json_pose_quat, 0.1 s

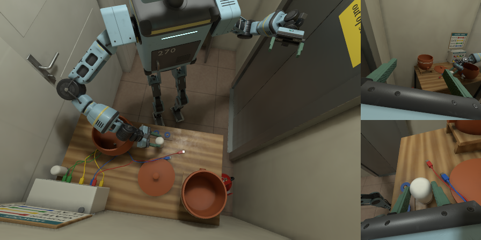R 454 -220 91, 29 71 -64, 92 -38 0, 49. L 342 434 484, 72 -69 -7, -69 -70 -19, 110. Base. Camera 725 -266 1103, -32 19 -93, 34 94 7
{"right": {"position": [0.454, -0.220, 0.091], "rotation": [0.238, -0.753, -0.502, -0.353], "gripper": 0.049}, "left": {"position": [0.342, 0.434, 0.484], "rotation": [0.192, 0.648, -0.337, 0.655], "gripper": 0.110}, "base": [0.000, 0.000, 0.000]}

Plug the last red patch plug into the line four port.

{"right": {"rotation": [0.239, -0.754, -0.501, -0.352], "gripper": 0.061}}
